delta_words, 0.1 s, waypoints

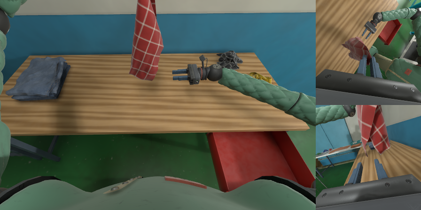R 89 488 537, -100 6 -2, -1 1 100, 36. L -49 116 592, 35 91 -24, 37 -37 -85, 12. Base. Head 0 54. Camera 1496, 0 82 57, 100 0 0

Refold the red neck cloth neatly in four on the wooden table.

R left 26 down 4 near 5 tipright 1 close 3 L away 1 cw 7 close 5 B500500500 E501500
